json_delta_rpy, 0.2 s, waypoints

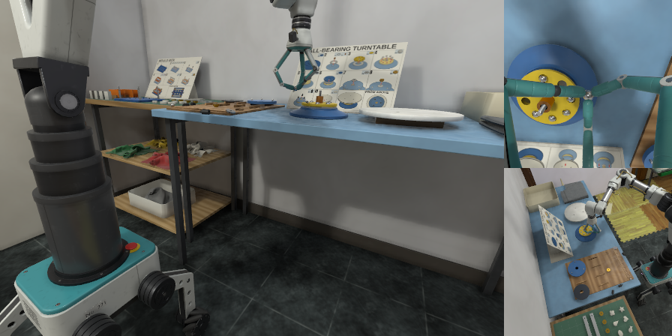R 568 -360 845, 0 1 -100, 42 91 0, 11, tips 0 -11 166, 11 6 166, -11 6 167. Base. Camera -245 -678 879, 81 49 -33, 52 -85 2

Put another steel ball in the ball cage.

{"arm": {"position": {"x": 8.1, "y": -42.4, "z": 4.8}, "rotation": {"roll": -0.4, "pitch": -0.1, "yaw": -3.0}, "grip": 0.00, "thumb": {"thumb_x": 0.0, "thumb_y": 4.7, "thumb_z": -2.4}, "index": {"index_x": -6.5, "index_y": -3.5, "index_z": -3.6}, "middle": {"middle_x": 6.5, "middle_y": -3.9, "middle_z": -3.5}}, "base": {"forward": 0.0, "left": -0.1, "turn_left": 0.0}}
